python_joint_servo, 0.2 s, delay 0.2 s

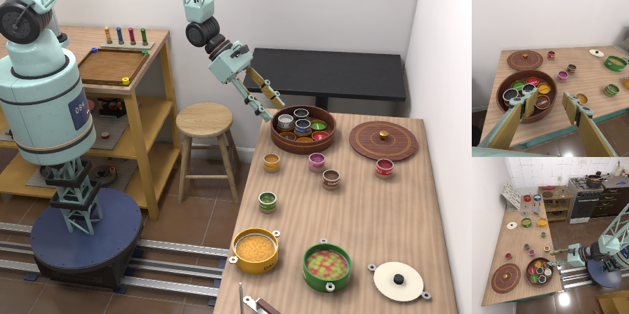R joints -8 48 130 -149 46 -1, 838 -8 139, 70 -27 -66, -37 -93 -1, 68. Torso joints 217. Camera 1015 -1374 1050, -17 76 -63, 98 19 -4
arm.servo_j([-0.145, 0.831, 2.264, -2.608, 0.810, -0.021])
arm.gripper.move(0.068)
torso.move(0.217)

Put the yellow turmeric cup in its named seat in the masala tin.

arm.servo_j([-0.020, 0.849, 2.276, -2.635, 0.840, -0.010])
